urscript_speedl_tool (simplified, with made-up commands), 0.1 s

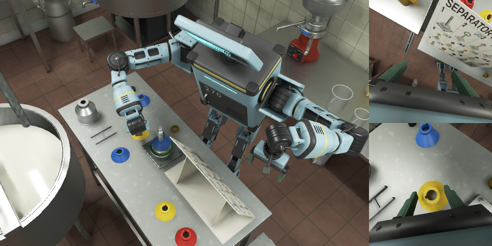R -216 1364 1014, -7 82 57, 99 -1 13, 66. L 306 1078 611, 0 100 0, -79 0 61, 110. Base. Camera 1411, 1 79 61, 100 -1 0

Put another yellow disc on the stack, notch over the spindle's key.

right: speedl(in_tool([0.000, 0.000, 0.000, 0.00, 0.00, 0.00]), a=5)
right: rq_move(103)
left: speedl(in_tool([0.000, 0.000, 0.000, 0.00, 0.00, 0.00]), a=5)
left: rq_move(0)
set_base([0.000, 0.000, 0.00])
